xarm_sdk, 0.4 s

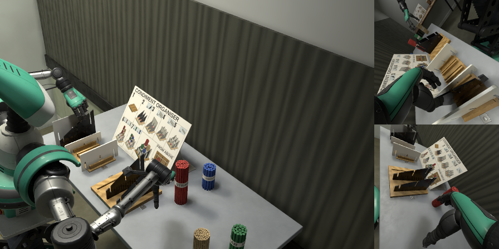R 363 -345 206, 1 0 -100, 71 71 1, 96, tips 15 -12 123, 21 106 124, 4 106 125, -13 107 122, -28 104 102. L 416 333 155, 24 -1 -97, 1 100 -1, 26, tips 15 -26 124, 24 -67 126, 6 -67 125, -10 -40 66, -22 -39 60. Base. Camera -255 -1146 1194, 56 61 -56, 75 -66 4
right.set_servo_cartesian([362.5, -345.2, 206.1, 179.5, 0.2, 135.1])
right.set_gripper_position(850)
right.move_thumb(15.0, -12.1, 123.1)
right.move_index(21.1, 105.7, 124.2)
right.move_middle(4.0, 106.3, 125.3)
right.move_ring(-12.5, 106.7, 121.6)
right.move_little(-28.1, 104.4, 102.2)
left.set_servo_cartesian([415.6, 332.7, 154.9, -179.6, 13.7, 179.8])
left.set_gripper_position(231)
left.move_thumb(14.8, -26.4, 124.0)
left.move_index(24.1, -67.4, 125.5)
left.move_middle(6.4, -67.5, 125.2)
left.move_ring(-10.1, -40.0, 65.9)
left.move_little(-21.7, -39.2, 60.0)
base.move(0.0, 0.0, 0.0)

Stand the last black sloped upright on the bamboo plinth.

right.move_thumb(14.9, -12.0, 123.1)
right.move_ring(-12.6, 106.7, 121.6)
left.set_servo_cartesian([414.8, 338.5, 119.7, -179.6, 13.7, 179.8])
left.set_gripper_position(102)
left.move_thumb(14.9, -32.4, 124.0)
left.move_index(24.2, -56.6, 125.7)
left.move_middle(6.4, -58.5, 125.3)
left.move_ring(-10.1, -40.0, 65.6)
left.move_little(-21.3, -38.9, 59.7)
